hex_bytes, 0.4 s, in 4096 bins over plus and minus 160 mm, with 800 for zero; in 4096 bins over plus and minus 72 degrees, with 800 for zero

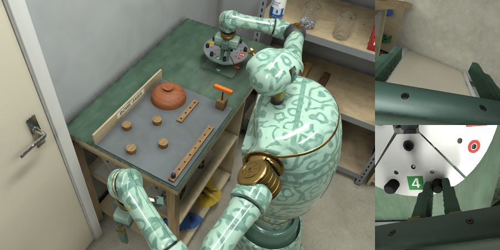R 203 1061 1426, 0 100 2, 94 1 -35, 17. L -145 1010 526, 1 100 0, -32 0 -95, 110. Base. Camera 1178, 2 74 68, 100 -2 0

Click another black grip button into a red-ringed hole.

7F980084F800800800FFF800800800800800800000800800800
